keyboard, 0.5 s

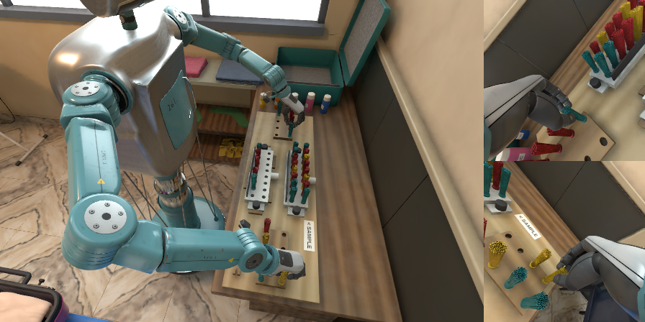R 110 717 240, 0 100 0, 100 0 5, 12, tips 15 32 124, 21 57 125, 4 60 125. L 213 718 868, 0 100 1, -93 0 36, 13, tips 15 -31 124, 22 -59 125, 4 -60 125. Base. Camera 1628, -1 74 67, 100 1 0

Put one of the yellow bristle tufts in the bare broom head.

R> a3 r95 w15 x12 thumb 0 -2 1 index 0 2 1 middle 1 2 1 L> x13 thumb 1 -1 -1 index 0 1 -1
